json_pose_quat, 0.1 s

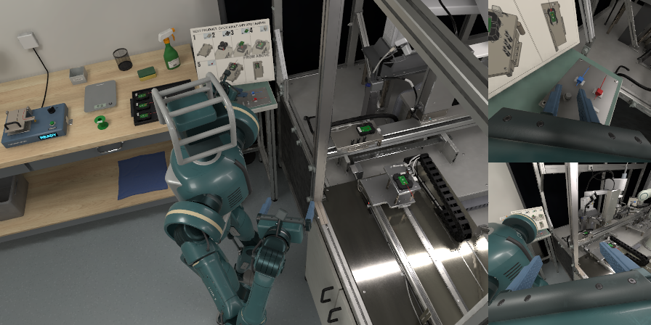R 327 -141 432, 3 96 -28, 99 1 15, 110. L -84 695 31, 48 64 -60, 80 -60 1, 30. Base. Camera 450 -717 1368, -24 58 -78, 96 27 -9
{"right": {"position": [0.327, -0.141, 0.432], "rotation": [0.381, -0.530, -0.601, -0.462], "gripper": 0.110}, "left": {"position": [-0.084, 0.695, 0.031], "rotation": [0.198, -0.798, -0.402, -0.404], "gripper": 0.030}, "base": [0.000, 0.000, 0.000]}

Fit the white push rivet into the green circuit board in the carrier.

{"left": {"rotation": [0.198, -0.797, -0.403, -0.403], "gripper": 0.000}}
